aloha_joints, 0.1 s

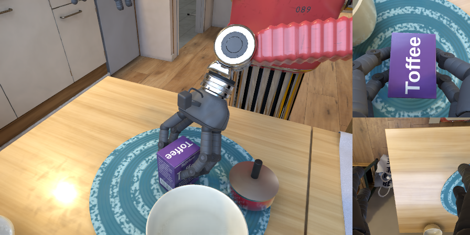R joints 12 129 8 110 -50 86 110, 401 -425 280, 0 0 -100, 0 100 0, 126, tips 18 -74 147, 18 74 147, -18 74 147, -18 -74 147. L joints 104 10 -101 89 -120 62 -22, 645 -86 64, 55 -22 -81, -36 -93 1, 49, tips 18 34 146, 18 -31 146, -18 -31 146, -18 33 146. Torso joints 289. Camera 938 51 430, -71 -35 -62, -43 90 -1
[1.811, 0.172, -1.767, 1.545, -2.087, 1.085, -0.377, 0.39, 0.018, 0.034, 0.146, 0.018, -0.031, 0.146, -0.018, -0.031, 0.146, -0.018, 0.033, 0.146, 0.211, 2.249, 0.139, 1.913, -0.873, 1.501, 1.923, 1.00, 0.018, -0.074, 0.147, 0.018, 0.074, 0.147, -0.018, 0.074, 0.147, -0.018, -0.074, 0.147, 0.289]

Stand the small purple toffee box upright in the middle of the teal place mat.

[1.813, 0.170, -1.765, 1.543, -2.084, 1.087, -0.378, 0.50, 0.018, 0.043, 0.146, 0.018, -0.041, 0.146, -0.018, -0.041, 0.146, -0.018, 0.042, 0.146, 0.211, 2.249, 0.139, 1.913, -0.873, 1.501, 1.923, 1.00, 0.018, -0.074, 0.147, 0.018, 0.074, 0.147, -0.018, 0.074, 0.147, -0.018, -0.074, 0.147, 0.289]
